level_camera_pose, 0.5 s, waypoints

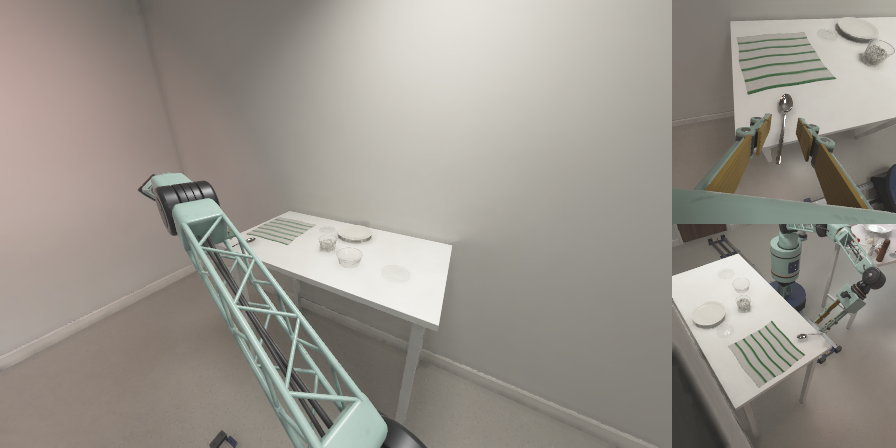R -542 474 1009, 48 76 43, 66 1 -75, 51. Base. Camera 1474, 0 39 92, 100 0 0
R364619502548576543566501425051 B500500500

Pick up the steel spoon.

R365620503554572543563500422051
